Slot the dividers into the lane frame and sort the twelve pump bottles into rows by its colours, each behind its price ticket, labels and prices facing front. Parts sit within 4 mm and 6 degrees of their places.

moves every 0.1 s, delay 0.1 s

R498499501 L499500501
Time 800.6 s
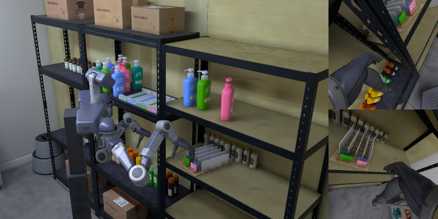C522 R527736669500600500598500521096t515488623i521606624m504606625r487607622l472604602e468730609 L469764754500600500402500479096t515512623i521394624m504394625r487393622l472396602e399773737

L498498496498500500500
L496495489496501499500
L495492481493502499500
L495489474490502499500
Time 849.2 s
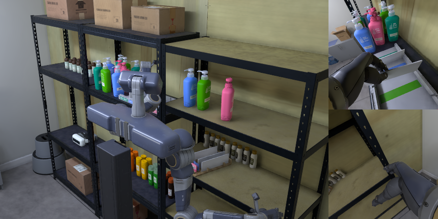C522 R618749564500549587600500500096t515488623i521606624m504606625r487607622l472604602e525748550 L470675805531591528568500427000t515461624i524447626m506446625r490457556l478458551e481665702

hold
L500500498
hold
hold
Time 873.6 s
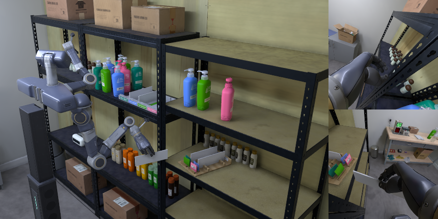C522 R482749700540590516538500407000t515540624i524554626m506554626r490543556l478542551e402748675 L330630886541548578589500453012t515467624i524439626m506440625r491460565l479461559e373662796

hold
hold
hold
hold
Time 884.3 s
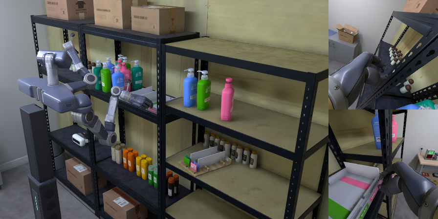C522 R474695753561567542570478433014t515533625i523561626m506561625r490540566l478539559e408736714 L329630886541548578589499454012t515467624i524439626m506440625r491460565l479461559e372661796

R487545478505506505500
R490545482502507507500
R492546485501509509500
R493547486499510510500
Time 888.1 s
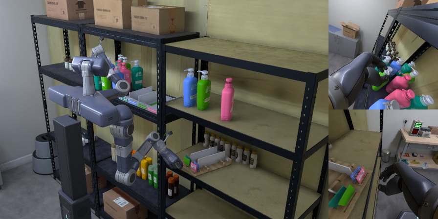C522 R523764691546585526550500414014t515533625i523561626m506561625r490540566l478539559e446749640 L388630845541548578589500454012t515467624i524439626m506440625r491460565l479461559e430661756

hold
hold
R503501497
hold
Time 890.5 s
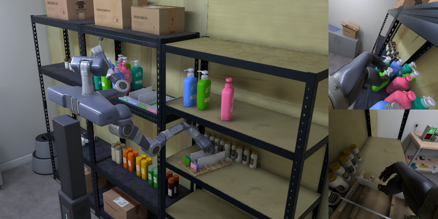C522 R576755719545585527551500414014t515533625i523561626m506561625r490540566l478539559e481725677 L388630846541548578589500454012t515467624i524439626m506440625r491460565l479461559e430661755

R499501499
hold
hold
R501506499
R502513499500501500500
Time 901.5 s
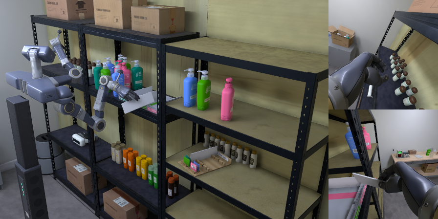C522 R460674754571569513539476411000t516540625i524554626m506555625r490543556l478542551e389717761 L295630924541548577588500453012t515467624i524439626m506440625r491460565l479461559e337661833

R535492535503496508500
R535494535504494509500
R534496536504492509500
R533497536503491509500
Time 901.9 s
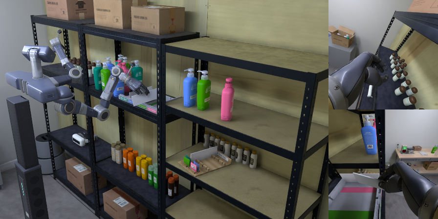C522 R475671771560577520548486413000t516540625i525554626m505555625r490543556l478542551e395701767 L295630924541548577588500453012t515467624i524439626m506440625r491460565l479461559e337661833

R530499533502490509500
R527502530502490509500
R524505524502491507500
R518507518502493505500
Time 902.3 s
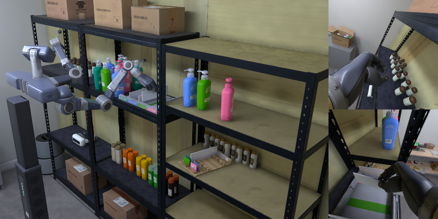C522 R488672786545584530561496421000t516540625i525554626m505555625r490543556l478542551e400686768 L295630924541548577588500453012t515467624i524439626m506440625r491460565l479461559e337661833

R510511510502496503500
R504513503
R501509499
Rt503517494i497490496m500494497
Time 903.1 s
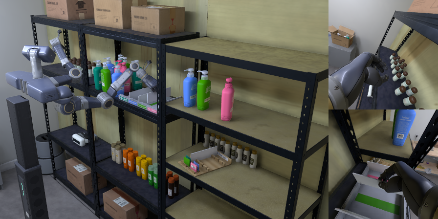C522 R492677791540585534565500424000t515540625i524554626m506555625r490543556l478542551e401686767 L295630924541548577588500453012t515467624i524439626m506440625r491460565l479461559e337661833

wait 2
R499501498499500500500
R500503498498499499500
R501504499
R501504499499500499500
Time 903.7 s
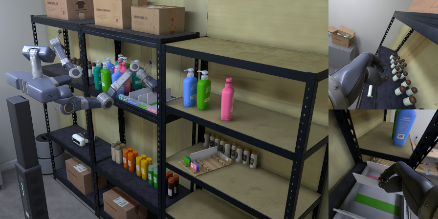C522 R493678791540586532566498425000t515540625i524554626m506555625r490543556l478542551e401687767 L295630924541548577588500453012t515467624i524439626m506440625r491460565l479461559e337661833

R501503499
R500503499
R499504498
R499504498
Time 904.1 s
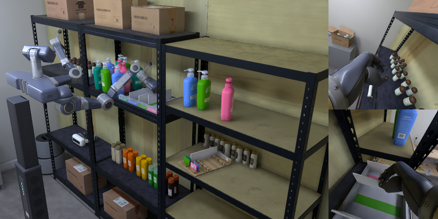C522 R493680791541586532565497424000t515540625i524554626m506555625r490543556l478542551e401689767 L295630924541548577588500453012t515467624i524439626m506440625r491460565l479461559e337661833

R500503500
R500503501
R500504501
R500505500501500499500
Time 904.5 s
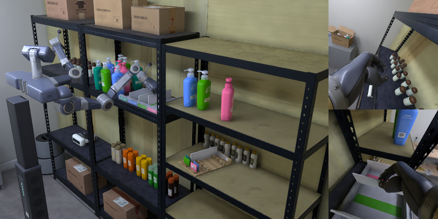C522 R493681791541585532565497424000t515540625i524554626m506555625r490543556l478542551e400689767 L295630923541548577588500453012t515467624i524439626m506440625r491460565l479461559e337661833

R499507499
R498507497501500499500
R498506497
hold
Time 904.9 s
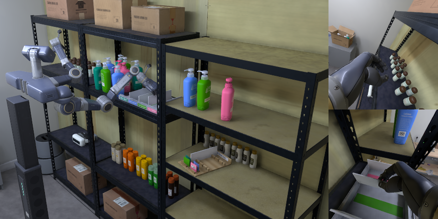C522 R493683791543584533566496425000t516540625i524554626m506555625r490543556l478542551e400692767 L295630924541548577588500453012t515467624i524439626m506440625r491460565l479461559e337661833

hold
hold
R499506497
R499510497501500501500
R500512497502500501500
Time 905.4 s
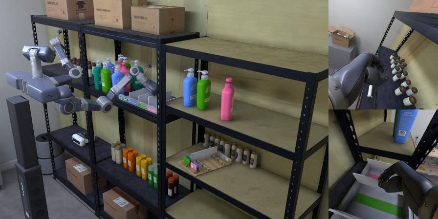C522 R493685791542584533566497425000t516540625i524554626m506555625r490543556l478542551e399693766 L295630924541548577588500453012t515467624i524439626m506440625r491460565l479461559e337661833

R500513497
R499512497501501501500t502517493
R499509498
R499506498501500500500
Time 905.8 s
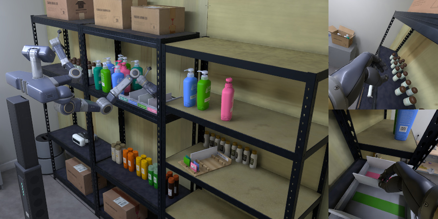C522 R493688791542584534565498424000t516540625i524554626m506555625r490543556l478542551e399696766 L295630924541548577588500453012t515467624i524439626m506440625r491460565l479461559e337661833

R499505498501500500500
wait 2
R500505498t501509497i499495498m500497499
Rt500501500i500500501m500499500
Rt500499500i500502500m500502500
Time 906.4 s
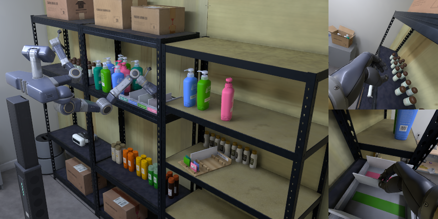C522 R493688791542584535566499425000t516540625i525554626m506555625r490543556l478542551e399696766 L295630924541548577588500453012t515467624i524439626m506440625r491460565l479461559e337661833

Rt500497500i500503500m500503500
Rt500497499i500504499m500504499
Rt499494499i500505498m500505500r500499502l500499502
Ri500508498m500503500r500496503l501497504
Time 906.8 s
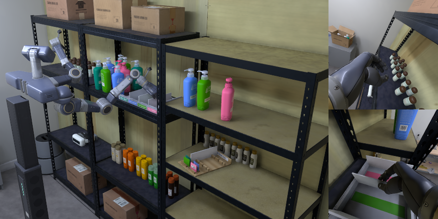C522 R493689790542584535566499425007t516535624i524556626m506559625r490543556l478542551e399696766 L295630924541548577588500453012t515467624i524439626m506440625r491460565l479461559e337661833

Ri500505499r500499505l500498506
Rt500499500r500499504l500498506
Rr500501505l499500508
Rt500501500i500499500r500499505l499500507
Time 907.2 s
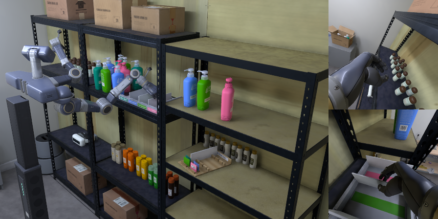C522 R493688790542584535566499425014t515532624i524562625m506560625r490541562l479539557e399696766 L295630924541548577588500453012t515467624i524439626m506440625r491460565l479461559e337661833

Rl500500507
Rr500500502l500500506
Rr500500502l499500504
Rr500500501l499500503
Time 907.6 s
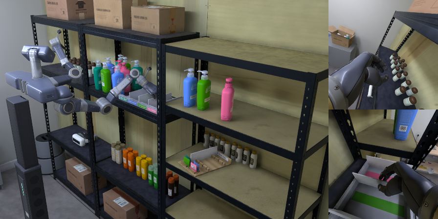C522 R493688791542584534566498424013t515533624i524561625m506560625r490540566l479538562e399695766 L294630924541548577588499453012t515467624i524439626m506440625r491460565l479461559e337661833

R501502499l499501502 L500504497
R501497499l499500502 L499512496499498501500
R501490498502500499500 L497520494498497501500
R500482496502500498500l500499499 L495527492498496501500
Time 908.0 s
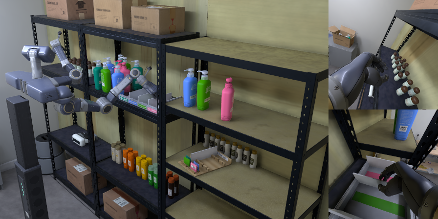C522 R494686791542584535565499424013t515533624i524561625m506560625r490540566l478539564e399694766 L294635923539550578589500455012t515467624i524439626m506440625r491460565l479461559e338665833

R495480489502500497500l501500498 L491534491497495501500
R490484480502500496500 L489540490497495501500
R487486471502500495500l501500498 L489544489497494501500e507531488
R485485464503500494500l501500498 L490546489496494501500
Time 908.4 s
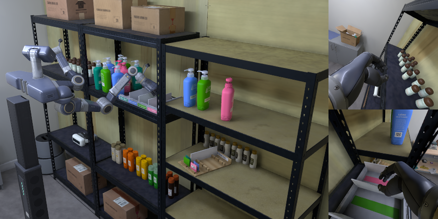C522 R491679783546580537565497424013t515533624i524561625m506560625r490540566l479538562e399697765 L290653919532554578593499463012t515467624i524439626m506440625r491460565l479461559e341678829

R484485459504500493500 L491546488496494502500
R482485456504500493500 L491547489496494502500
R481483453505499492500l500500499 L491546490496494502500
R481483452508498491500 L491547490495493502500
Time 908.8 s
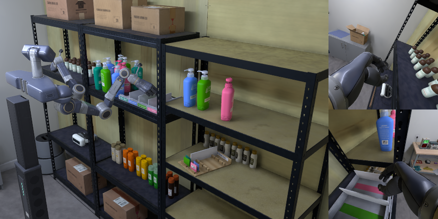C522 R483671765555572543566495425013t515533624i524561625m506560625r490540566l479538561e398704762 L286675915523559577596500471012t515467624i524439626m506440625r491460565l479461559e341694823

R482483453510496491500e503506495 L490547490496493501500e498532483
R483484456511495492500l500501499 L490546489496494501500
R485486461511496493500 L490546489496494502500
R488489467509497495500 L491546490496494502500
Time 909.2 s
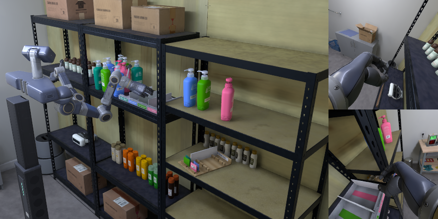C522 R476664746560556557570498429013t515533624i524561625m506560625r490540566l479539560e400706760 L281696910514564576598501481012t515467624i524439626m506440625r491460565l479461559e339709815

R490491474507497496500 L491546491496494501500
R492493481506497497500 L490547491495494501500e490524480
R494495487504498498500 L490545491496494501500e490521480
L491541491496494501500
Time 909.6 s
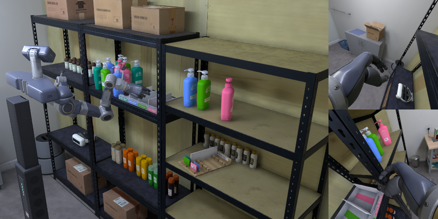C522 R473661737560548564573501431013t515533624i524561625m506560625r490540566l479539559e403703758 L277717906505568573599502490012t515467624i524439626m506440625r491460565l479461559e334721806

L492536492496495501500
L493530494497496501500
L495524495498497501500
L496519495498498501500
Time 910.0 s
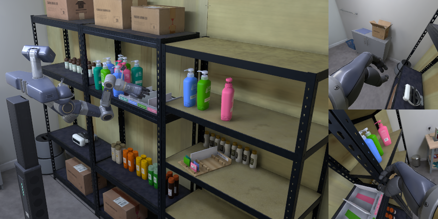C522 R473661737560547564573501432013t515533624i524561625m506560625r490540566l479539559e403703758 L274731904499571570600504497012t515467624i524439626m506440625r491460565l479461559e329728800

L497512497
L498504498499499500500
L499501499
hold
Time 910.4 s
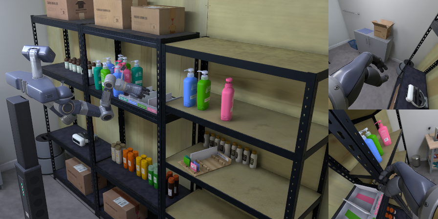C522 R473661737560547564573501431013t515533624i524561625m506560625r490540566l479539559e403703758 L274734903498573569600505498012t515467624i524439626m506440625r491460565l479461559e328729799

hold
hold
hold
R498499499 L499499499
hold
L499499499
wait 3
B500497500
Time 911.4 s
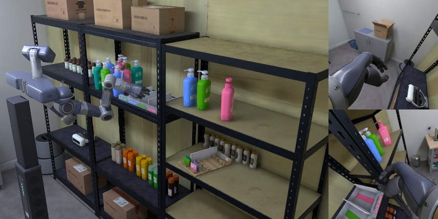C522 R472661737560548564573501431013t515533624i524561625m506560625r490540566l479539559e403703758 L274734903498573569600505498012t515467624i524439626m506440625r491460565l479461559e328729799

B501493500
B502489500
B502484500
B502479499
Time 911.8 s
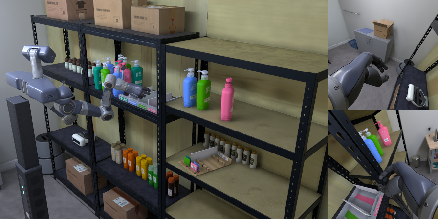C522 R475660736560547564573501431013t515533624i524561625m506560625r490540566l479539559e407703755 L276734901498573569600504498012t515467624i524439626m506440625r491460565l479461559e332729796

B503475499
L501498497501500500500 B504471500
L500499498 B504466500
B505462499
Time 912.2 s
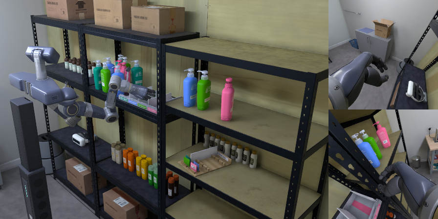C522 R484660728560548564573501431013t515533624i524561625m506560625r490540566l479539559e417703746 L286734893498572569600504498012t515467624i524439626m506440625r491460565l479461559e342729787

B505459499
B506456500
B506452500
B506449499
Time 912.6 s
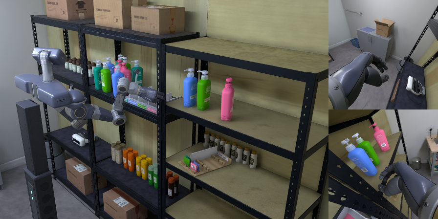C522 R499660715560548564573501431013t515533624i524561625m506560625r490540566l479539559e432703733 L301734881498572569600504498012t515467624i524439626m506440625r491460565l479461559e357729775

B506446499
B507444499
B508441499
B508439499
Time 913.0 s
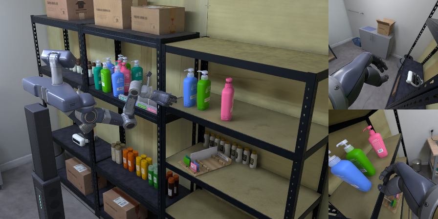C522 R518660699560548564572501431013t515533624i524561625m506560625r490540566l479539559e452703717 L321734865499572569600504497012t515467624i524439626m506440625r491460565l479461559e377729758

B508438499
B508437499
B508435499
B508434499
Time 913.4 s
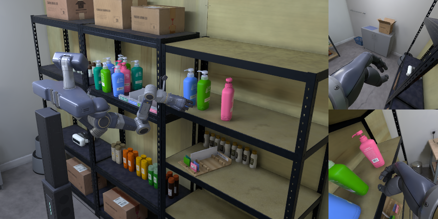C522 R541661680561548564572501431013t515533624i524561625m506560625r490540566l479539559e474703698 L343734847499572569600504497012t515467624i524439626m506440625r491460565l479461559e399729740

B508434499
B508434499
B508435499
B508435499
